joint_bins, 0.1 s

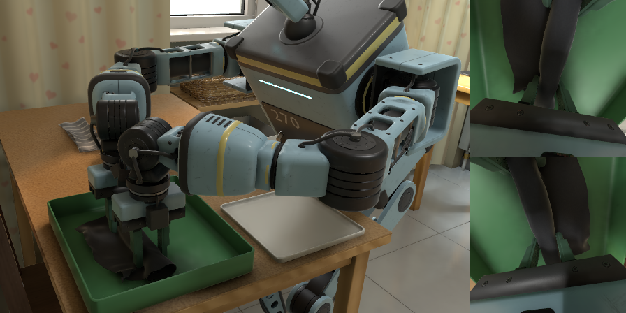R joints 123 6 -91 68 89 -87 -21, 588 5 22, 0 2 -100, 99 -12 0, 33. L joints 121 24 -87 81 86 -90 -41, 597 125 20, 0 1 -100, -99 12 0, 34. Torso joints 277. Base. Camera 919 730 506, -58 -71 -40, -78 62 5

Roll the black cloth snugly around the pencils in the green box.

128 128 128 128 128 128 128 75 128 128 128 128 128 128 128 77 128 128 128 128
